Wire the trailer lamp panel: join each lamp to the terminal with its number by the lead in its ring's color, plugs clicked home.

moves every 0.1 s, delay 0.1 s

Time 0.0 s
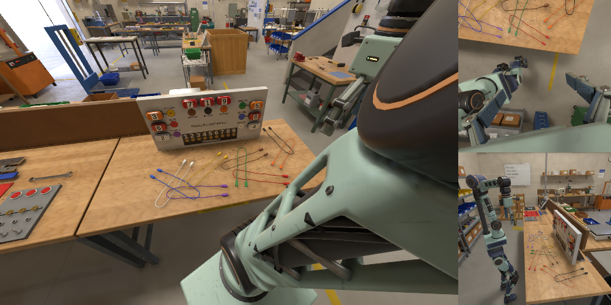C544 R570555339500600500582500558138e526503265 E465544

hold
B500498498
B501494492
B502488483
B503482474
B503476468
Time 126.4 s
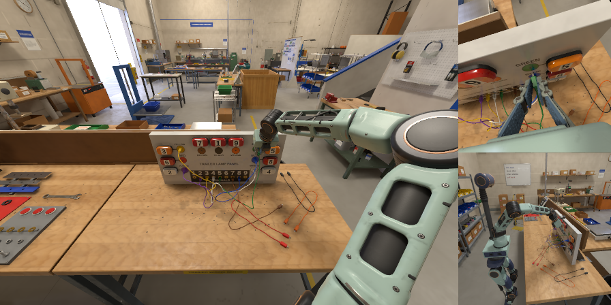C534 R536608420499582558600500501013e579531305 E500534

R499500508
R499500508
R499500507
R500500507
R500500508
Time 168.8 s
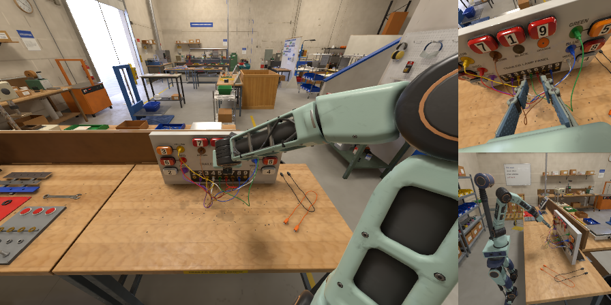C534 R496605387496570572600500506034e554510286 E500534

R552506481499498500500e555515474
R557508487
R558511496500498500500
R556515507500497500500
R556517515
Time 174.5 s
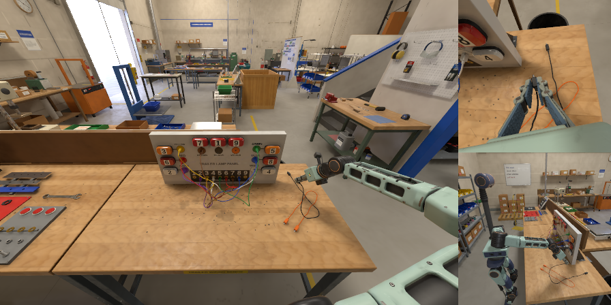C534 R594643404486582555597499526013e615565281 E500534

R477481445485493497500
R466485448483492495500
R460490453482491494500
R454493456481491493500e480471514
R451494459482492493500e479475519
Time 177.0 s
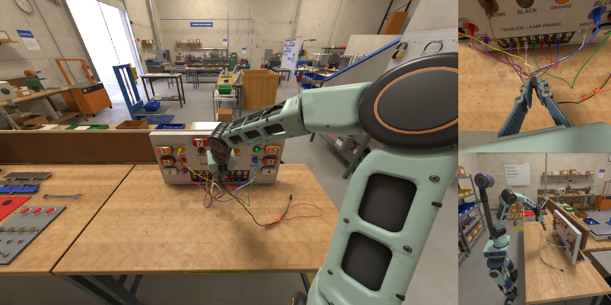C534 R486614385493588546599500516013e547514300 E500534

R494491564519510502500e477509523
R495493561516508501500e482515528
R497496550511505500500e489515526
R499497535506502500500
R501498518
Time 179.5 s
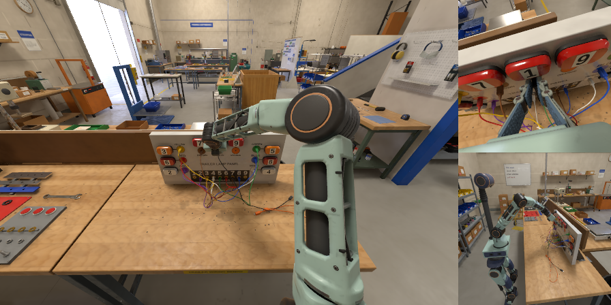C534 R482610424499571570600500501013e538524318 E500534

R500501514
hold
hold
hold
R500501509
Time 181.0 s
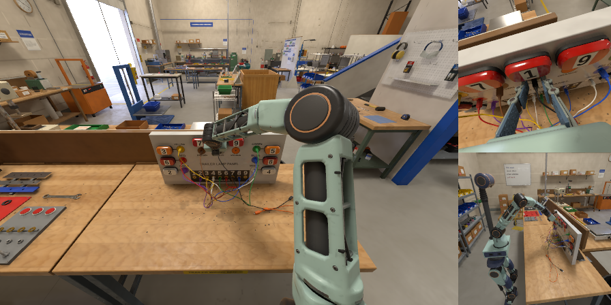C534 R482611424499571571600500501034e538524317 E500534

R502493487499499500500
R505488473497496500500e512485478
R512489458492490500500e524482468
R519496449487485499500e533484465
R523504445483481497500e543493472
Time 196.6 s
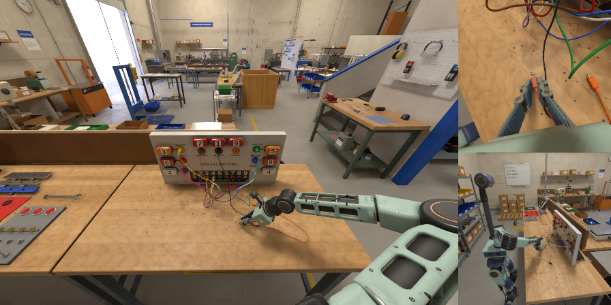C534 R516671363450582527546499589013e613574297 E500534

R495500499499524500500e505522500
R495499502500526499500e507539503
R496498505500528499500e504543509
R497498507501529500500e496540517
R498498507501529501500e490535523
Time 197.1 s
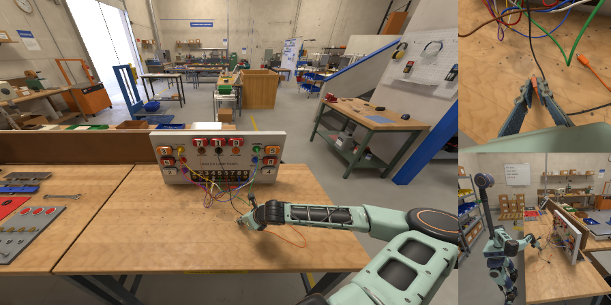C534 R513670365471583548585500552013e613589301 E500534

R498497506501527501500
R498498506501523500500
R499499504501517499500
hold
R500500500500502500500
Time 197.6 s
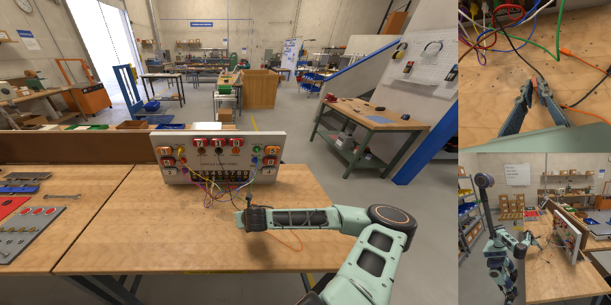C534 R513669367489582557598500519013e606599312 E500534

hold
hold
hold
R503499511501505500500
R506498522503510500500
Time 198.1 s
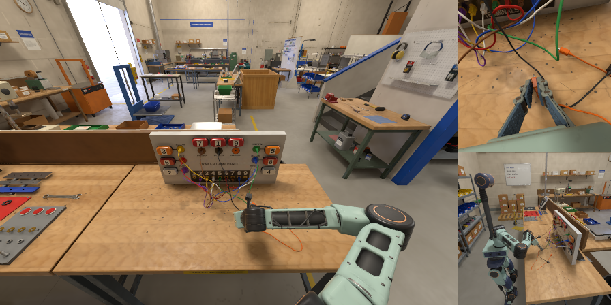C534 R513669368490581557598500517013e606600313 E500534

R508498528504510500500
R510497530504508500500e496505505
R512497531503506500500e498504502
R512496531502504500500
R511495531502501500500
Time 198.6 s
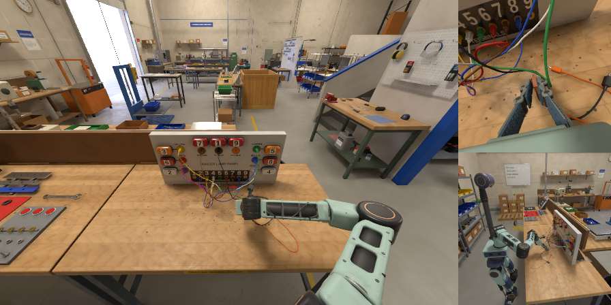C534 R518668383499578562600500502013e603601317 E500534

R511495531502500500500
R509494530
R506492531e496497505
R503491532
R502492532501500500500
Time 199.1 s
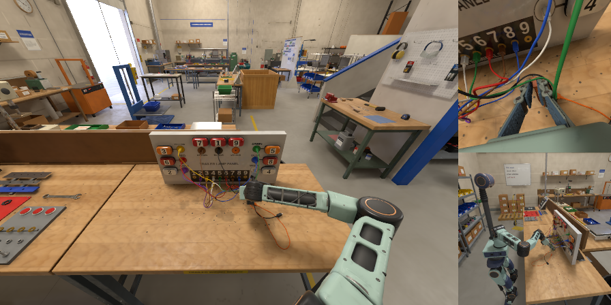C534 R522663402499577563600500501013e601597319 E500534

R501493533
R501495532
R501496528500500500500e490501510
R501497523
R500499514
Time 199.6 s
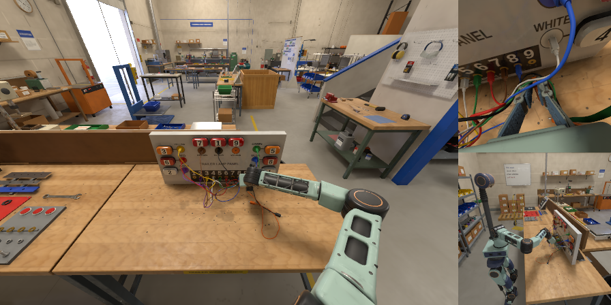C534 R523661417499577563600500501013e596597324 E500534

hold
hold
hold
R500500500
hold
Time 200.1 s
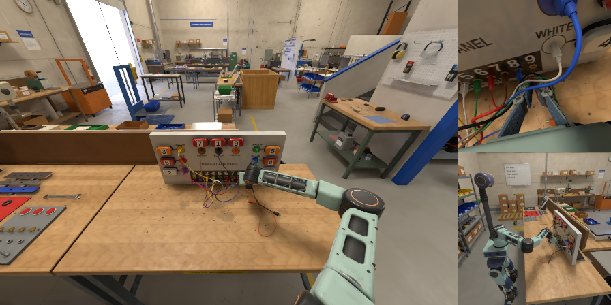C534 R523661419499577564600500501013e595597325 E500534

hold
R501498504501500500500
R503497508501499500500
R503497510501499500500
R502498510
R501499509501500500500
R500500508
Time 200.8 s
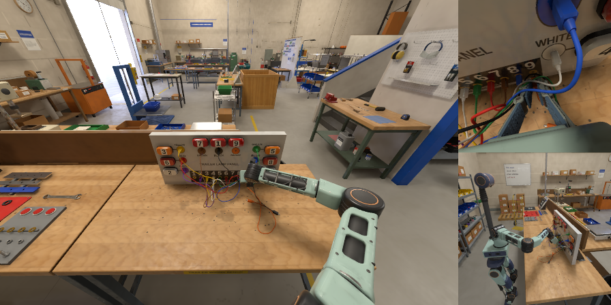C534 R524660423499576565600500502013e595596326 E500534

R500500508
R500500509
R501500512
R501500515
R501501515
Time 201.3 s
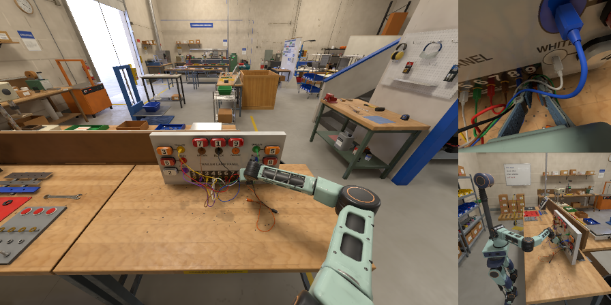C534 R524660426499577564600500502013e593596328 E500534

R501501517
hold
hold
hold
R500501509e501507499
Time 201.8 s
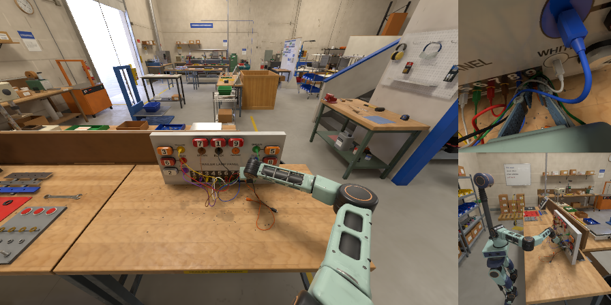C534 R524660428499578563600500502013e592595329 E500534

R500501505
R500501502
R500501500
R500501499
hold
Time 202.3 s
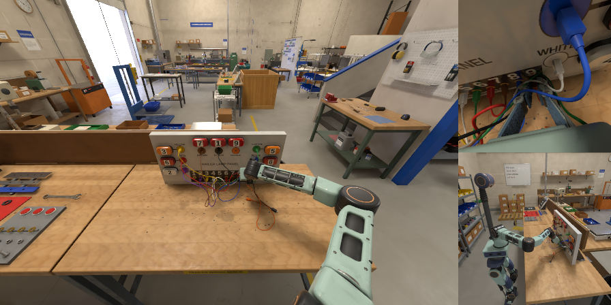C534 R524660426499576565600500502013e593596327 E500534

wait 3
R500501499
hold
hold
R500501499499500500519
hold
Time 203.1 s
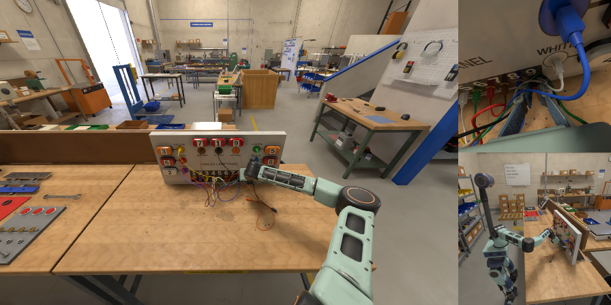C534 R524660426499576565600500502014e593596327 E500534

hold
hold
hold
hold
hold
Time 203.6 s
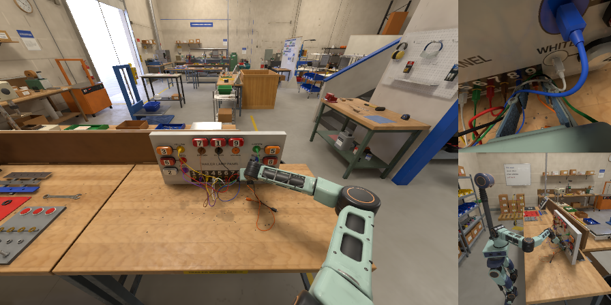C534 R524660426499576565600500502031e593596327 E500534

hold
R501500493
R501499480
R501498467500499500500e516498485
R501498459499496500500e519498480
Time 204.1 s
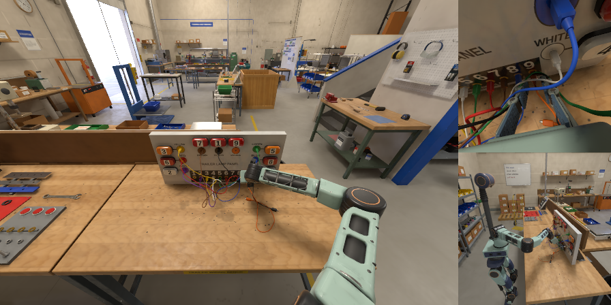C534 R524660420499576565600500502032e595595325 E500534

R503498457496492500500e523495475
R506499456493487500500
R508501460493483500500
R509501468494479500500e523487465
R509502478495478499500e517489471
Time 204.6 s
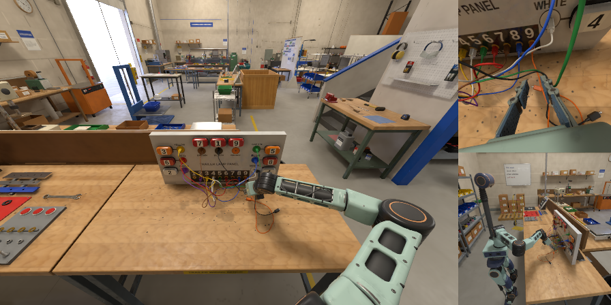C534 R527660398486581557597500525032e608591311 E500534

R509504487497477500500e512491476
R509504493498477500500e511496479
R511502495499477500500e508501484
R510503495500477501500e507508486
R509504496501478501500
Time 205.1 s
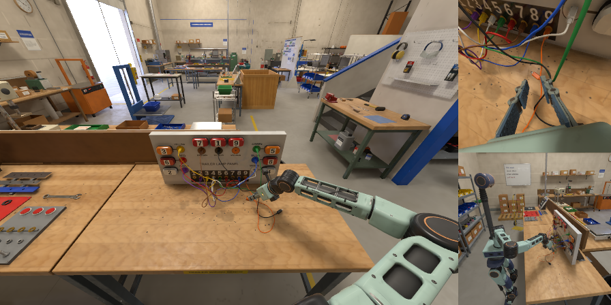C534 R532661392465583543578500563032e615588298 E500534

R508505500502478502500
R506506506503478505500e501535497
R506508510504479507500e498542500
R506508510505479507500e493539507
R504506509504481507500
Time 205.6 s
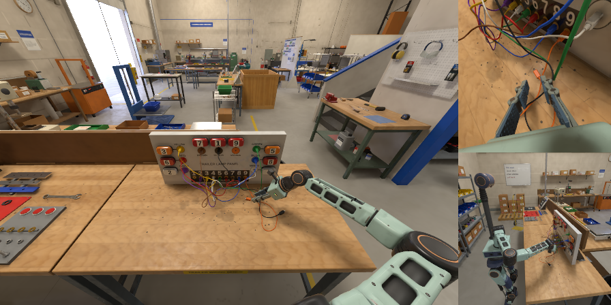C534 R537664394443577529547501588032e616603295 E500534

R503505508503484506500
R503504505502490504500
hold
R500501500501499500500
hold
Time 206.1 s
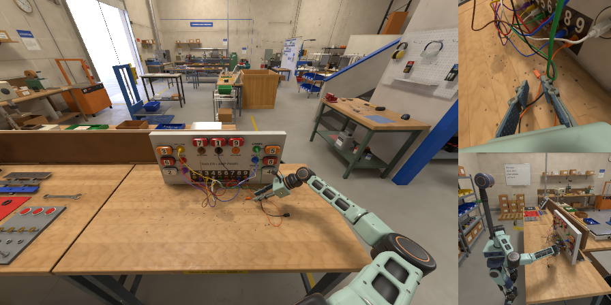C534 R538666397432571519527501596032e612614300 E500534

hold
hold
hold
hold
R500499501
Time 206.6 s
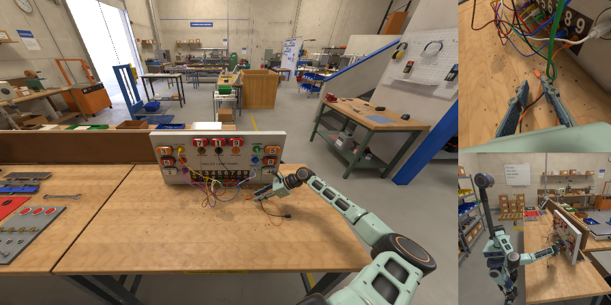C534 R538666397432571519527500596032e612614300 E500534

hold
hold
hold
hold
hold
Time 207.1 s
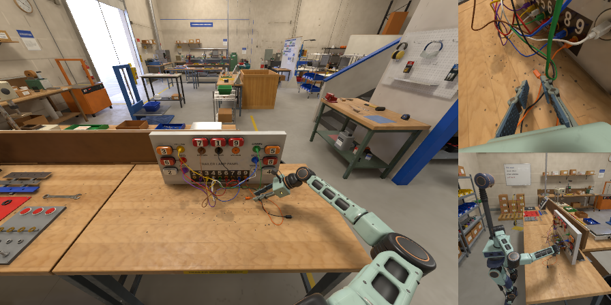C534 R538666397432571519527500596032e612613300 E500534

hold
hold
hold
hold
hold
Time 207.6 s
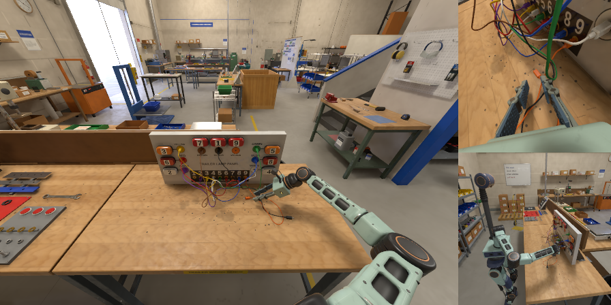C534 R538666397432571519527500596032e612613300 E500534

R508495491498507497503
R514490481497515493503e517475473
R515490471495523488503e520458465
R511494466492529486500
R509496464490531487500e506433481
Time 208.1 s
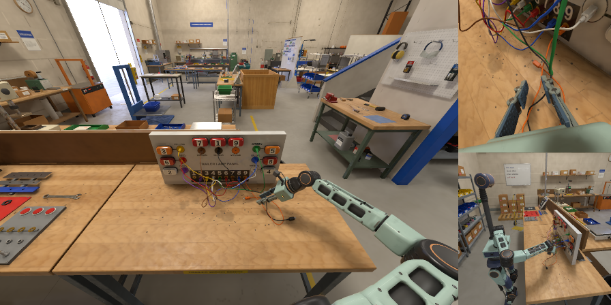C534 R543663388449580531552500585035e617603290 E500534

R509497463488531488500e497438493
R509497463487532489500e491447502
R508497465486533491500
R508498467486533494500
R509497470486534496500e487472511
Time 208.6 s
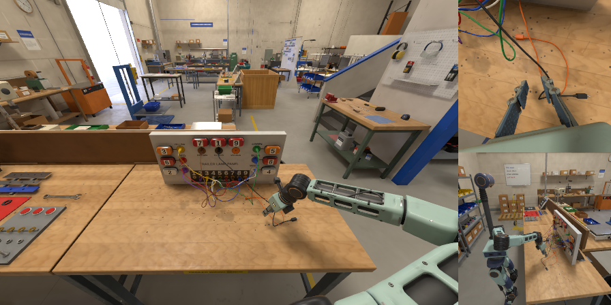C534 R548661368486594531591500541035e616571286 E500534

R509497474488535498500e489480509
R508497479491536499500e491484507
R508497485494536500500e492486506
R508496491497536500500e493488505
R508497496500536499500e492488507
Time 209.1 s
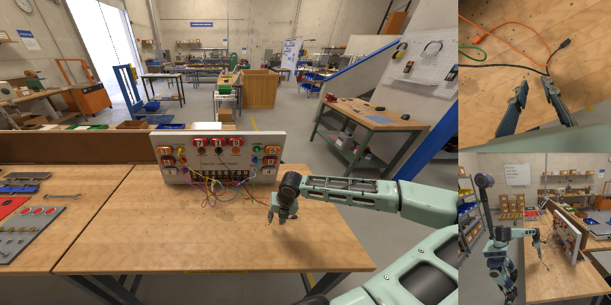C534 R552659357504598517597500475035e611559290 E500534

R508497502503535498500e490488510
R508497508506535495500e486488517
R508497513507534493500e482489525
R509496517507534490500e477490533
R509496519507533488500e472494539
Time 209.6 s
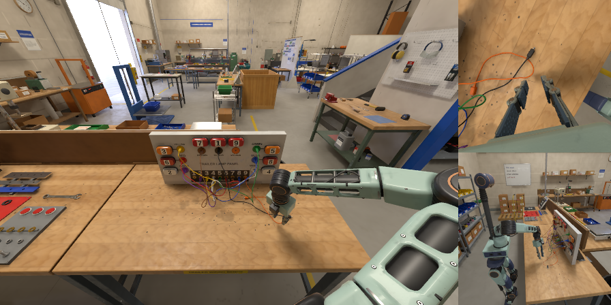C534 R557658361526595517556499417035e601552301 E500534

R508496520506534487500e468498543
R509497520505534486500e466503544
R511502519503532486500e467512543
R512509517502530487500e470520540
R512517510501520491500e482521527
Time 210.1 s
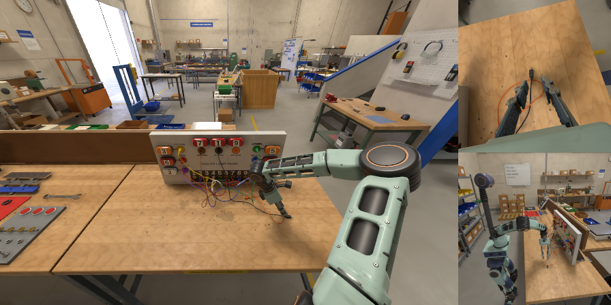C534 R562658370552585500502499400035e587554320 E500534

R511521504500509495500e495518514
R507514500
R502505500
hold
hold
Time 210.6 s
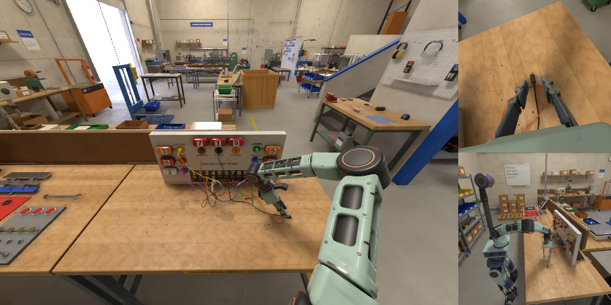C534 R566664372557582493488499401035e582562328 E500534

hold
R503506501
R506513503501501501500
R508518503
R510518502
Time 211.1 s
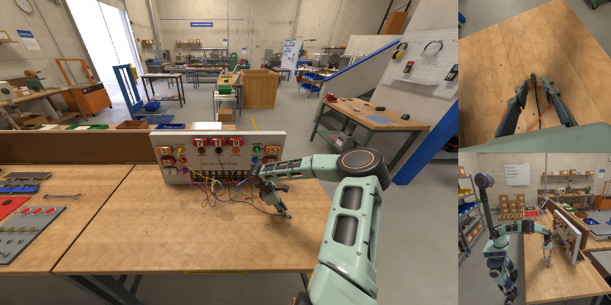C534 R567668373556582493487500401035e583563328 E500534

R508515500
R507510499
R504505500
hold
hold
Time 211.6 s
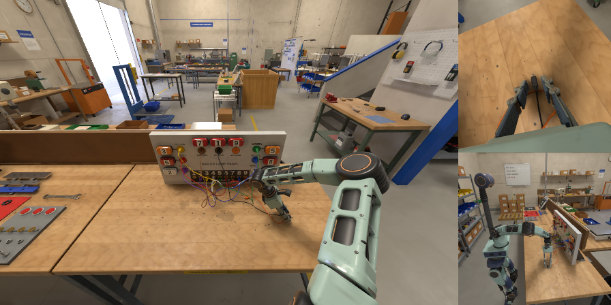C534 R571674373556582493487500401035e584566329 E500534

hold
hold
R500500500500500500465
hold
hold
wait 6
